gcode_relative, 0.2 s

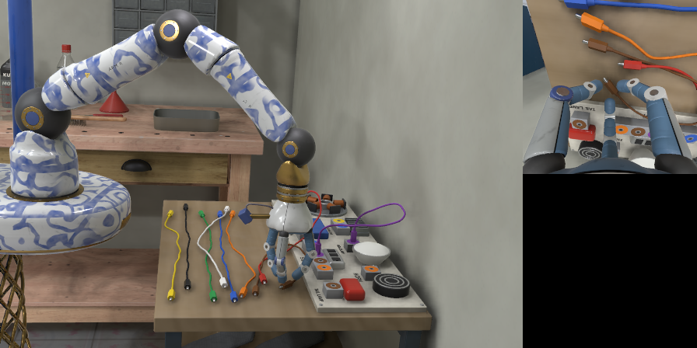R 598 -96 34, 0 -8 -100, 18 98 -8, 26, tips 0 -21 146, 18 10 146, -19 11 147. Base. Camera 665 -1264 562, -10 96 -27, 99 13 6

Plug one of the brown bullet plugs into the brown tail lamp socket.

G91 G1 X2.5 Y5.0 Z1.8 A-2.9 B0.5 C7.5 S20.5
M100 (thumb) 0.0 1.8 0.0
M100 (index) -1.1 -0.9 0.4
M100 (middle) 1.6 -1.1 -0.1
